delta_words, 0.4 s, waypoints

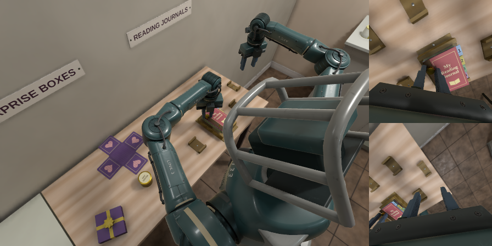R 294 644 779, 2 100 1, 92 -2 40, 51. L 95 748 564, 1 100 0, 100 -1 10, 22. Base. Camera 822, -1 82 57, 100 1 0

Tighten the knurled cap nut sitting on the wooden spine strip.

R right 0 L right 0 ccw 10 open 10
